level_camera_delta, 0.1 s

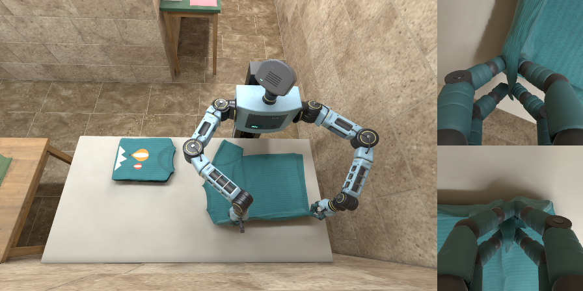R 122 1039 63, 0 97 -26, -100 -2 -7, 0, tips 19 0 130, 19 7 133, -19 9 133, -19 -9 133. L 564 1135 113, -23 97 -11, -43 0 90, 0, tips 19 5 132, 19 -9 132, -19 -8 133, -19 8 133. Base. Camera 1226, 3 91 40, 100 -3 0

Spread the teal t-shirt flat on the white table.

R499491516506499501500t500536467i500449437m500447437r500552437 L500496509502503499500t500459463i500551440m500551438r500449438 B500500500
